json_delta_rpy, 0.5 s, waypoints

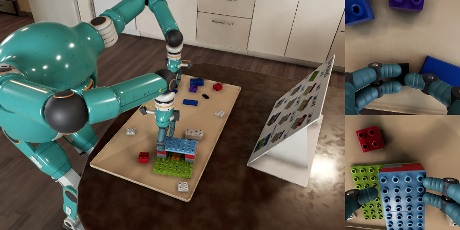R 511 -26 60, 2 -2 -100, -21 98 -2, 57, tips 0 -40 134, 12 34 134, -12 34 135. L 356 375 12, 0 1 -100, 14 -99 -1, 3, tips 0 11 129, 12 -10 130, -12 -9 130. Base. Camera 832 -648 722, -34 71 -62, 90 43 0

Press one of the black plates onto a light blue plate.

{"right": {"position": {"x": -37.2, "y": -44.5, "z": 13.2}, "rotation": {"roll": 0.6, "pitch": -0.2, "yaw": 3.4}, "grip": 0.46, "thumb": {"thumb_x": 0.0, "thumb_y": 1.5, "thumb_z": 1.6}, "index": {"index_x": 0.0, "index_y": 2.6, "index_z": 2.8}, "middle": {"middle_x": 0.0, "middle_y": 1.6, "middle_z": 1.5}}, "left": {"position": {"x": 22.6, "y": -51.9, "z": 27.9}, "rotation": {"roll": 0.0, "pitch": -0.2, "yaw": -10.7}, "grip": 0.00, "thumb": {"thumb_x": 0.0, "thumb_y": -2.1, "thumb_z": -1.3}, "index": {"index_x": 0.0, "index_y": 3.0, "index_z": -0.9}, "middle": {"middle_x": 0.0, "middle_y": 1.4, "middle_z": -0.7}}, "base": {"forward": -0.1, "left": 0.2, "turn_left": 0.0}}
